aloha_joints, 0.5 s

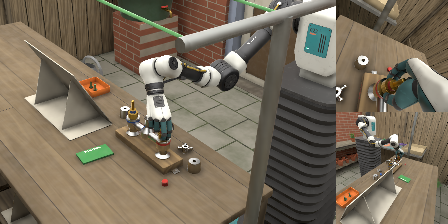R joints 45 13 74 44 -99 -53, 588 -241 122, -1 -1 -100, 50 87 -1, 28, tips 15 25 124, 24 69 125, 6 68 125, -10 40 63, -21 39 57. Torso joints 400. Base. Camera 1464 645 949, -61 -60 -51, -71 70 2
[0.777, 0.234, 1.291, 0.765, -1.726, -0.933, 0.30, 0.015, 0.025, 0.124, 0.024, 0.069, 0.125, 0.006, 0.068, 0.125, -0.010, 0.040, 0.063, -0.021, 0.039, 0.057, 0.400, 0.000, 0.000, 0.000]

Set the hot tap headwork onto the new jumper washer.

[0.572, 0.032, 1.586, 0.031, -1.509, -0.006, 0.15, 0.017, 0.041, 0.120, 0.022, 0.059, 0.123, 0.006, 0.060, 0.122, -0.010, 0.040, 0.059, -0.021, 0.039, 0.054, 0.400, 0.000, 0.000, 0.000]
